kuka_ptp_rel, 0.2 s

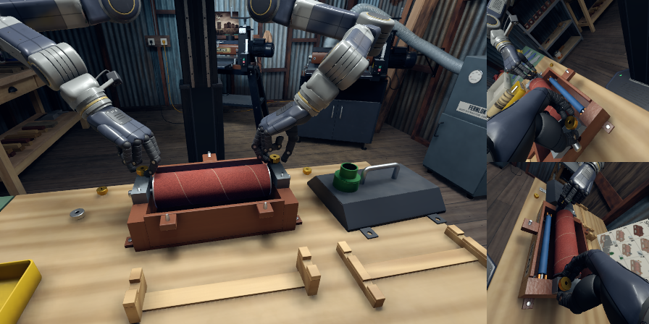R joints 64 79 -108 105 92 -42 -30, 423 -157 118, 0 0 -100, 42 91 0, 26, tips 16 26 125, 24 68 126, 5 67 125, -10 43 56, -22 42 51. L joints 50 75 -98 86 112 -71 -80, 426 147 118, 0 0 -100, 32 95 0, 27, tips 15 -26 124, 24 -68 126, 6 -68 125, -10 -41 63, -22 -39 57. Torso joints 676. Base. Camera 936 -27 397, -86 16 -48, 19 98 0

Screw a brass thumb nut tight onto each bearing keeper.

R: PTP_REL {A1 -3.36, A2 -4.57, A3 6.52, A4 -7.68, A5 8.89, A6 -14.21, A7 -23.41}
R: GRIP(26.3)
L: PTP_REL {A1 6.19, A2 0.75, A3 -3.00, A4 7.95, A5 -5.14, A6 11.87, A7 17.98}
L: GRIP(27.3)
L: SET_thumb({thumb_x -0.1, thumb_y 0.9, thumb_z 0.0})
L: SET_little({little_x -0.2, little_y 0.4, little_z 1.1})
SET_torso({t1 -0.9})
